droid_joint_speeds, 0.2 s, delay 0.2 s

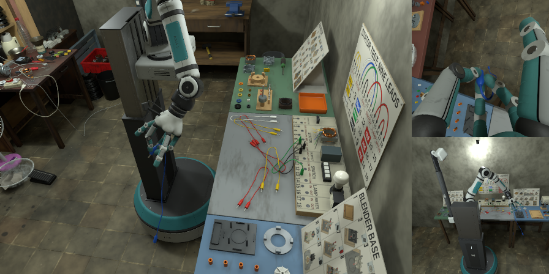R joints 60 30 112 -62 48 -53, 181 -533 308, -51 -44 -74, 56 48 -67, 7, tips 0 -11 145, 90 -29 145, 7 9 144, -8 9 145, -89 -29 145. Torso joints 840. Base. Camera 557 -1238 1017, -19 73 -66, 98 20 -7

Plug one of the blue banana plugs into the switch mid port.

[0.00, 0.00, 0.00, 0.00, 0.00, 0.00, 1.00, 0.000, 0.000, 0.000, 0.000, 0.000, 0.000, 0.000, 0.000, 0.000, 0.000, 0.000, 0.000, 0.000, 0.000, 0.000, 0.000, 0.000, 0.000, 0.00]
